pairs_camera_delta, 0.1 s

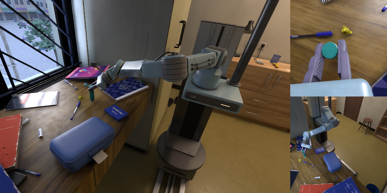R -296 -56 842, -87 47 12, -18 -55 82, 23. Base. Camera 527, 11 -84 -54

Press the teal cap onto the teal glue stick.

position x=-1 y=+5 z=+3 rotation rx=+0.1 ry=+0.5 rz=-0.8 grip=-23 | base forward=+0 left=+0 turn_left=+0.0
